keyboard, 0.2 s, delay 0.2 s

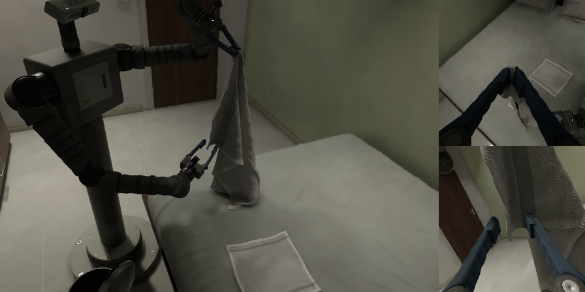R -12 784 1118, 47 -21 85, 87 24 -43, 44. L 79 375 1185, 75 57 -33, -55 26 -79, 5. Camera 1717, 3 57 82, 100 -4 0

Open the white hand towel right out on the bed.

R> d1 r1 w3 L> x5
